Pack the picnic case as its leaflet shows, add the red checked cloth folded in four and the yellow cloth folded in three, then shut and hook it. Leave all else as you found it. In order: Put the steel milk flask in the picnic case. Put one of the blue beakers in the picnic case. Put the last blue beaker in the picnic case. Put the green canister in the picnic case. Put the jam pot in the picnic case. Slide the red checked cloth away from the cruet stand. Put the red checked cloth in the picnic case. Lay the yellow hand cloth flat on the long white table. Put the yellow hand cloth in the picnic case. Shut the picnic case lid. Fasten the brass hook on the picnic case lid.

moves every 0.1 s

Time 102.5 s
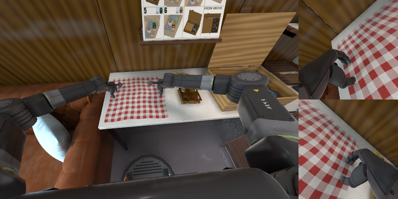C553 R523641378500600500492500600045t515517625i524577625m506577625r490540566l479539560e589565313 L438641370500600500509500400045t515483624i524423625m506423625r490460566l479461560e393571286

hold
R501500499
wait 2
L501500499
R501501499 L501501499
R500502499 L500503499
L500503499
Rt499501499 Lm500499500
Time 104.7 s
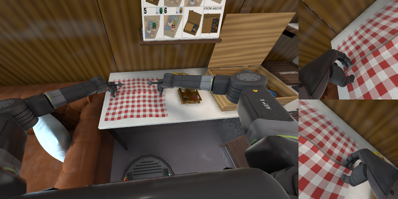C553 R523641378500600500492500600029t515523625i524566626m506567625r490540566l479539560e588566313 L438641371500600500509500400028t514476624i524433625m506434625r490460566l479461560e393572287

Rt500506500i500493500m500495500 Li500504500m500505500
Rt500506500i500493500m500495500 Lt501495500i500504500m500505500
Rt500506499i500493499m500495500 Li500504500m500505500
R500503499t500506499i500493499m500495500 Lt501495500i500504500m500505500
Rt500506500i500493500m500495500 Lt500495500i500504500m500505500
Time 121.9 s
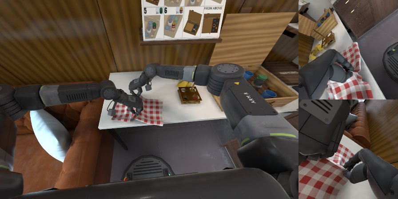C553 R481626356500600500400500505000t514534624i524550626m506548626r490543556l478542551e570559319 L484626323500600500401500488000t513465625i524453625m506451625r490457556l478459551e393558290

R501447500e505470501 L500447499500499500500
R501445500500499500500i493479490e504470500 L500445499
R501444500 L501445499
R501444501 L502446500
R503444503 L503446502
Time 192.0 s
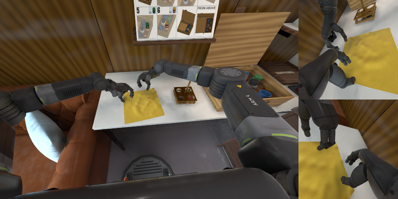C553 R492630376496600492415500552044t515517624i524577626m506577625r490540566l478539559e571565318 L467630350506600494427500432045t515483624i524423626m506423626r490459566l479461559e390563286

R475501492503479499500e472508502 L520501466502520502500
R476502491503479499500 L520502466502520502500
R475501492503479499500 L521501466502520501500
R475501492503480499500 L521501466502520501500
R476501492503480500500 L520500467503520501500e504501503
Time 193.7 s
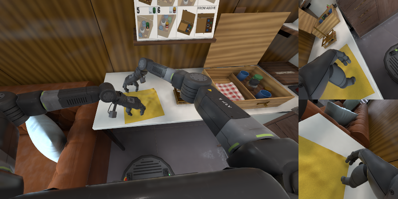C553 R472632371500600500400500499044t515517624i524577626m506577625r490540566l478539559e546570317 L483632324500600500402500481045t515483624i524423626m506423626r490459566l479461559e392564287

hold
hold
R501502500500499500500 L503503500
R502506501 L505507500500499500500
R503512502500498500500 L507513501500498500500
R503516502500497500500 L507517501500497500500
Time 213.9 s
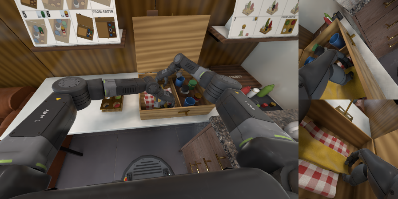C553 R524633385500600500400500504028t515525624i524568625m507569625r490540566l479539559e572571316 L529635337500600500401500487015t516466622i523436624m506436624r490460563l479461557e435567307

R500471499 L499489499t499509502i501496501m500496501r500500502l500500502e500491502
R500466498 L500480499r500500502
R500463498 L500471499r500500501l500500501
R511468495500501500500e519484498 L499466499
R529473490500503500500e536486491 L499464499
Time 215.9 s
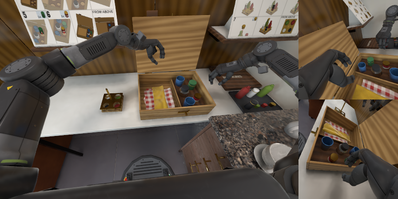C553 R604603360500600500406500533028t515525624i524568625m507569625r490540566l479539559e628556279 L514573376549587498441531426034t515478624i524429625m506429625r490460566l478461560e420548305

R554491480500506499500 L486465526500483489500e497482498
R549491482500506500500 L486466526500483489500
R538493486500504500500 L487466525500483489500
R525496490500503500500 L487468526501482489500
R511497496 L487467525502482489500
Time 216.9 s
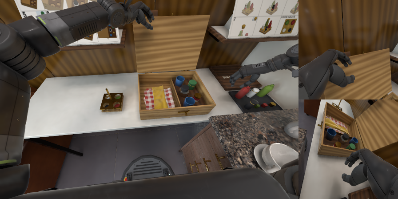C553 R627600353500600500409500542028t515525624i524568625m507569625r490540566l479539559e631554272 L503540403567565535504544410034t515478624i524429625m506429625r490460566l478461560e422529303

L487473530503482490500
L488479529502484491500
L489484525502486493500
L492491517502491495500
hold
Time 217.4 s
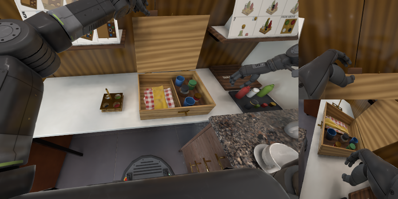C553 R626600353500600500409500542028t515525624i524568625m507569625r490540566l479539559e631554272 L498531417564555554531545416034t515478624i524429625m506429625r490460566l478461560e431529306

L498498501
L498498498500499500500
hold
hold
L501500501t500497500i500503500m500503500
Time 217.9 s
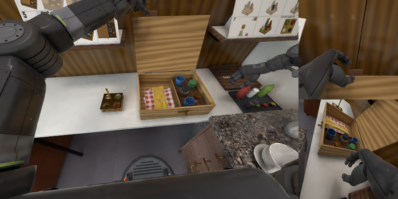C553 R627600353500600500409500542028t515525624i524568625m507569625r490540566l479539559e631554272 L498531418564554555533545417034t515478624i524429625m506429625r490460566l478461560e432529306

L504502503t500495500i500505500m500505500
L508506505t500495500i500505500
L510509508t500499500i500501500m500501500
L512510509t501491498i499505499m500504499r500500499l501500499
L512510509t500499500i500502500m500500501r500499500l501500500
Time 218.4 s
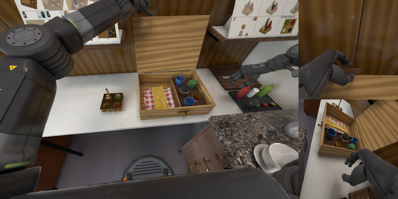C553 R627600353500600500409500542028t515525624i524568625m507569625r490540566l479539559e631554272 L502534421564554555533545417024t515472624i524434625m506433625r490460566l479461560e439532307

L510508507t501495499i499504499m500504499r500500499l500500499
L506505503t501488496i499507498m500507497r500500497l500500498
L503499493t500502501i500499500m500501500r500500501l500500501
L501495481r500500501l500500501
L502493466i501497501
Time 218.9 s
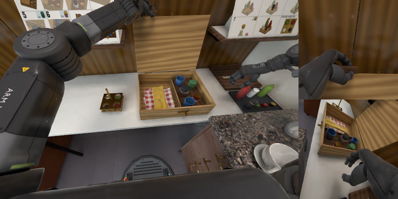C553 R626600353500600500409500542028t515525624i524568625m507569625r490540566l479539559e631554271 L505536421564554555533545417018t515468624i524435625m506437625r490460566l479461560e441533308

L503492453
L504494443501501500500
L505496439501502500500i500502500
L505502438502503500500i499503500e464502490
L505507438503505500500e469505491
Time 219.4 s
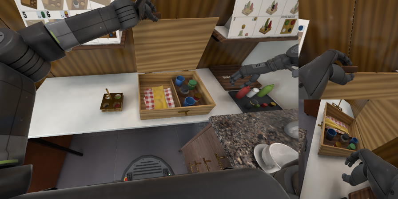C553 R627600353500600500409500542028t515525624i524568625m507569625r490540566l479539559e631554272 L508534396564553555532547418022t515471625i524434626m506435625r490460566l478461560e420532304

L505512439505507501500i499502499e470510491
L504516440507508501500e472518491
L504520441510510503500e475523492
L504526443512511504500i500499500e476528492
L504528445514510505500e481531493
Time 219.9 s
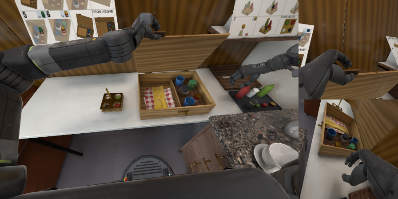C553 R627600353500600500409500542028t515525624i524568625m507569625r490540566l479539559e631554272 L511542367570547554519559422022t515472625i523436625m506435625r490460566l478461560e406541299

L504533447516509505500e486536494
L504537449517506504500t499498499e490541495
L504540451516504503500e496545495
L504544454515501503500t499497499e501548496
L504546456514500504500t500496499e505547495
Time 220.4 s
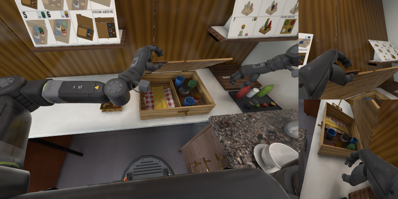C553 R627600353500600500409500542028t515525624i524568625m507569625r490540566l479539559e631554272 L513559343572537559509579439023t515473624i523435625m506435625r490460566l478461560e401560297

L504550460513499505500e507545495
L504551463512499507500e508541493
L503555468510499508500t500496499e508539492
L503555471508500508500t500495499e508536490
L502559476506500506500e508535489
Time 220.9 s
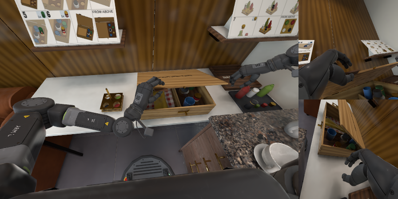C553 R627600353500600500409500542028t515525624i524568625m507569625r490540566l479539559e631554272 L515583326568533566501589454022t515472624i523435625m506435625r490460566l478461560e404579293

L502557480504500504500e509532488
L501551485t501495500e508528489
L500542489501500502500e507522490
L500531493e506515493
L500524495e505511495
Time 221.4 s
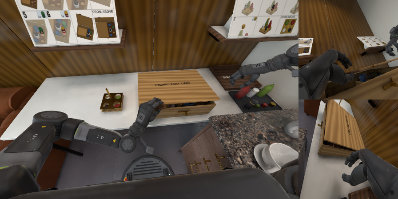C553 R627600353500600500409500542028t515525624i524568625m507569625r490540566l479539559e631554272 L515606320566533567497591458021t514471625i523435625m506435625r490460566l478461560e408592288

L500517497e504508497
L499514498t502496499e503506498
L499509498
L499508498
L499505498
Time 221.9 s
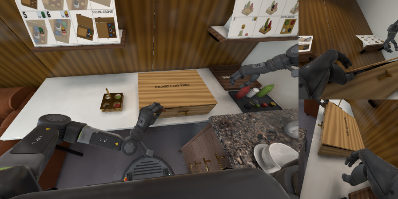C553 R627600353500600500409500542028t515525624i524568625m507569625r490540566l479539559e631554272 L516613319566533567497591458021t514471625i523435625m506435625r490460566l478461560e409595286

L499504499t502497499
L499504499
L499504499
L499504499
L499504499t502497499
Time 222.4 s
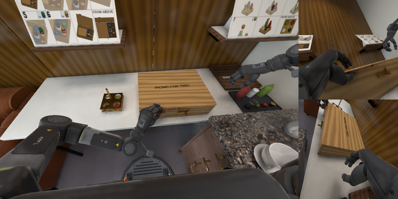C553 R627600353500600500409500542028t515525624i524568625m507569625r490540566l479539559e631554272 L516616319566533567497591458020t515470624i523435625m506435625r490460566l478461560e409596286

L499505499
L499504499t501500500
L499503499t499502501
Lt499503501
hold
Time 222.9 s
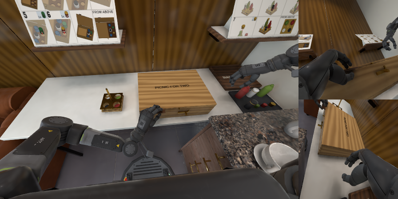C553 R627600353500600500409500542028t515525624i524568625m507569625r490540566l479539559e631554272 L516618319566533567497591458020t516470624i523435625m506435625r490460566l478461560e410597285

Lt499501500
hold
L499499498t499503500i500498500m500497500
L500499493
L502499488501499500500m500498500
L507500483503498501500e511510498
L514503484506496502500e520514499
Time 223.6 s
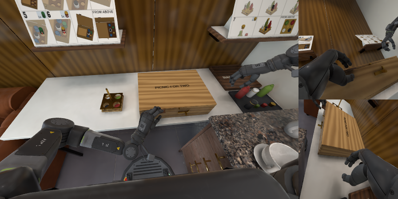C553 R627600353500600500409500542028t515525624i524568625m507569625r490540566l479539559e631554272 L517618315565533568497591459026t515474624i523433625m506433625r490460566l478461560e411599284

L522506488509494504500e531519500
L528508494512492506500
L532508498514491507500
L534508500515491508500
L535509501516491508500
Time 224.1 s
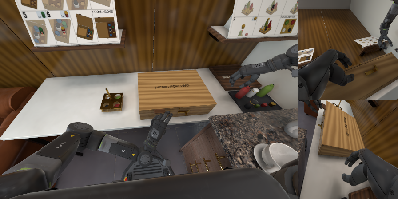C553 R626600353500600500409500542028t515525624i524568625m507569625r490540566l479539559e631554272 L530621313553523581492597478026t515474624i523433625m506433625r490460566l478461560e429609283

L534509501515492508500e546511496
L534510501515492509500e546508496
L534509501514493510500e543509491
L534509501514493510500e539514482
L532508502513494509500e534515478
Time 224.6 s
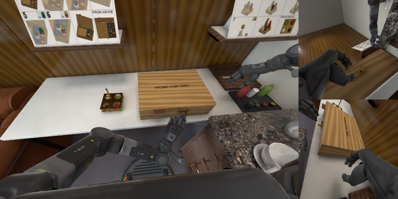C553 R626600353500600500409500542028t515525624i524568625m507569625r490540566l479539559e631554272 L546625314539508592479598500026t515474624i523433625m506433625r490460566l478461560e449615279

L528508505511495509500e531512480
L520506509508496507500e523507485
L512504513505498505500e515504489
L505500513503499503500e507503493
L502496511501500501500e503502497
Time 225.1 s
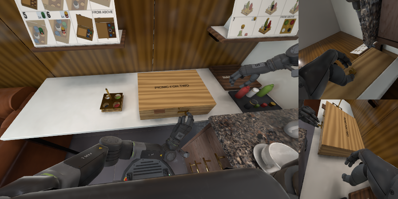C553 R626600353500600500409500542028t515525624i524568625m507569625r490540566l479539559e631554272 L555628319533500594468594511026t515474624i523433625m506433625r490460566l478461560e458618272

L501492507e501501498
L501489504e499501498
L501486501e497502498
L500485499e496503498
L498485499e494503497
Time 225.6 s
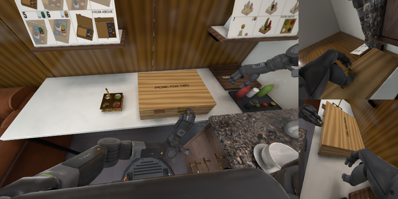C553 R626600353500600500409500542028t515525624i524568625m507569625r490540566l479539559e631554272 L556623320533500594468594511028t515475625i523433625m506433625r490460566l478461560e457619271

L496485500t501497500e493502497
L494486499e492503496
L493488499t500497499e492504496
L492490499e492504495
L491491499t499498499e492504495
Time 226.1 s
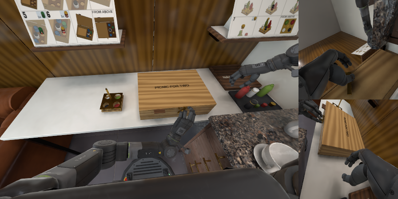C553 R626600353500600500409500542028t515525624i524568625m507569625r490540566l479539559e631554272 L554617320533500594468594511026t516474624i523433625m506433625r490460566l478461560e453621269

L491492499e493504494
L493495499e494504493
L494495499t499498500e496503494
L493496499
L493496499t498498500
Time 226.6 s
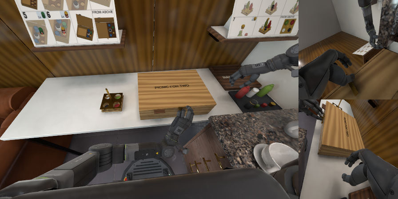C553 R626600353500600500409500542028t515525624i524568625m507569625r490540566l479539559e631554272 L551615320533500594468594511026t516474624i523433625m506433625r490460566l478461560e449623266

hold
hold
hold
L499499496t496497499
L501499492
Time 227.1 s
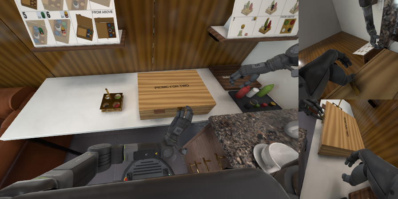C553 R626600353500600500409500542028t515525624i524568625m507569625r490540566l479539559e631554272 L550615319533500594468594511026t517474625i523433625m506433625r490460566l478461560e448623266

L502499486499501501500t495497499
L502498483498502501500t496501499i500497500m500497500
L497495484495504502500t498509500i500491500m500492500
L492491488492507503500t501511500i500491500m500491499
L486486493489510505500t503509501m500494500
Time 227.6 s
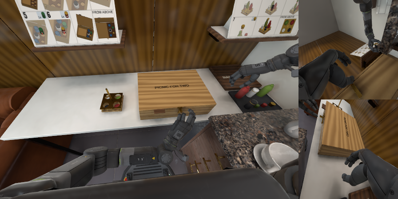C553 R626600353500600500409499542028t515525624i524568625m507569625r490540566l479539559e631554272 L550613313539508592465594506041t513481624i523425625m506425625r490460566l478461560e444624264

L483484496488512507500
L482482498488513508500
L482481498489513508500
L482480498489513508500
L483481498490513509500e469480520
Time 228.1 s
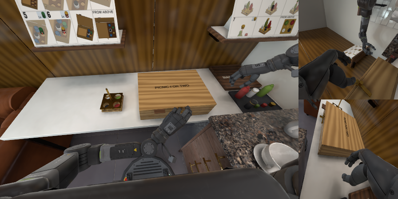C553 R626600353500600500409500542028t515525624i524568625m507569625r490540566l479539559e631554272 L542605311554532578453588497045t515484625i523424625m506423625r490460566l478461560e427621266

L483482498490512509500e471473530
L485484498492511509500
L488488498493508507500
L492492499496506505500
hold
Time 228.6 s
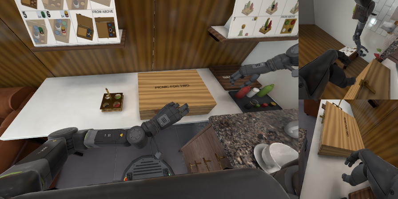C553 R626600353500600500409500542028t515525624i524568625m507569625r490540566l479539559e631554272 L537600310560546565442582495045t515484625i523424625m506423625r490460566l478461560e416608278

L498498500499501501500
hold
hold
L499500499
hold
hold
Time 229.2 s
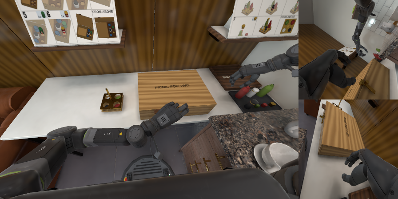C553 R626600353500600500409500542028t515525624i524568625m507569625r490540566l479539559e631554272 L537600310560547565442581495045t515484625i523424625m506423625r490460566l478461560e415607279

hold
hold
hold
hold
hold
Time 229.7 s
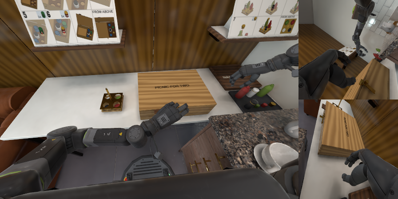C553 R626600353500600500409500542028t515525624i524568625m507569625r490540566l479539559e631554272 L537600310560547565442581495045t515484625i523424625m506423625r490460566l478461560e415607279

hold
hold
hold
hold
hold
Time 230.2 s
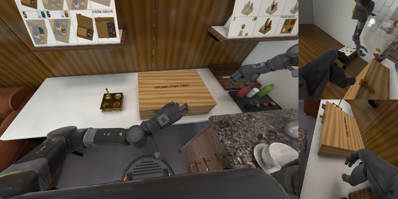C553 R626600353500600500409500542028t515525624i524568625m507569625r490540566l479539559e631554272 L537600310560547565442581495045t515484625i523424625m506423625r490460566l478461560e415607279

done
